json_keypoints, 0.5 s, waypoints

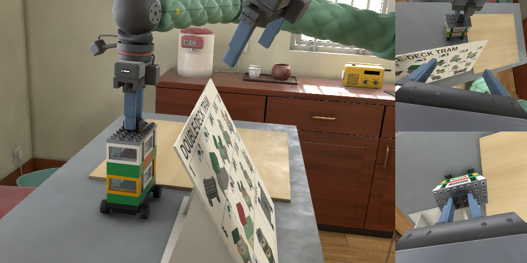R 966 151 181, 2 0 -100, -34 -94 -1, 31. L 788 305 349, 26 -43 -87, -67 -73 16, 110. Base. Camera 997 1032 440, -17 -94 -30, -99 16 5
{"right": {"points": [963.2, 150.7, 301.3, 974.7, 174.7, 181.6, 957.6, 126.8, 181.2]}, "left": {"points": [756.6, 356.5, 453.3, 744.3, 258.1, 359.5, 830.9, 352.8, 338.8]}, "base": [0.0, 0.0, 0.000]}

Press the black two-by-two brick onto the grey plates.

{"right": {"points": [966.9, 151.7, 298.0, 973.2, 169.2, 178.0, 960.6, 133.6, 178.0]}, "left": {"points": [758.1, 356.3, 452.7, 745.8, 258.2, 358.7, 832.5, 352.9, 338.3]}, "base": [0.0, 0.1, 0.000]}
